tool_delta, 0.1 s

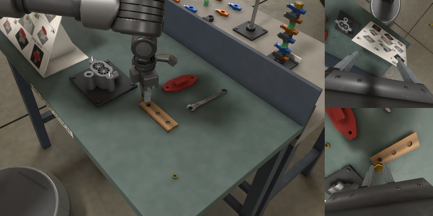R -37 744 779, 0 100 1, 39 0 -92, 22. L -437 356 1086, 0 100 0, -86 0 50, 110. Base. Camera 803, 2 72 70, 100 -2 0

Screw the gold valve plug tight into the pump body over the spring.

R474487491500500452489 L500500500500500500500 B500500500
